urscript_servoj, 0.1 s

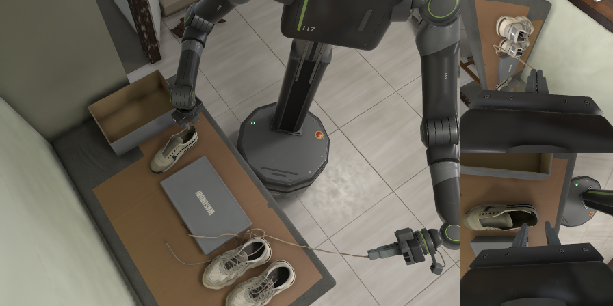R joints -14 32 103 34 -92 129, 294 -400 123, -7 5 -100, -81 59 9, 35. L joints 39 24 49 87 -75 36, 684 223 311, 35 -84 -42, 60 -14 78, 2. Torso joints 923. Camera 902 -156 1381, -38 -6 -92, -19 98 2
servoj([-0.2406, 0.5507, 1.7992, 0.5942, -1.5975, 2.2597]) # right
rq_move(175) # right
servoj([0.6729, 0.4216, 0.8468, 1.5146, -1.3173, 0.6283]) # left
rq_move(251) # left
set_torso([0.923])

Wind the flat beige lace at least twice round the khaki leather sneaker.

rq_move(255) # left
